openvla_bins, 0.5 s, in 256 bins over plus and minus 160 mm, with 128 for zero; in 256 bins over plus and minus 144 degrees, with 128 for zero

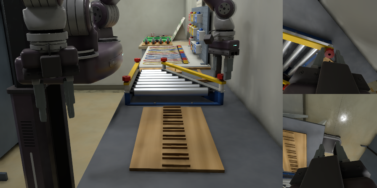R -163 35 533, 3 96 28, -95 12 -29, 40. L 283 -67 965, 3 96 28, 51 23 -83, 37. Base. Camera 325, -3 -96 -28

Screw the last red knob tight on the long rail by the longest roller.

128 128 128 128 128 128 109 128 128 129 126 80 114 100 128 128 128
